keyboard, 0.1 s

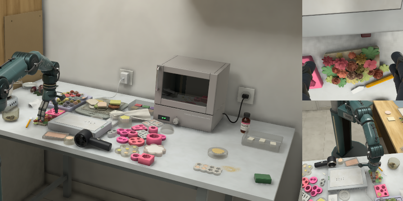R -430 775 1939, -4 100 0, -40 -1 -91, 105, tips 0 -60 122, 10 59 123, -10 59 123. Camera 818, 2 33 94, 100 -7 0

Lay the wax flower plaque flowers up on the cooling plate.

> x1
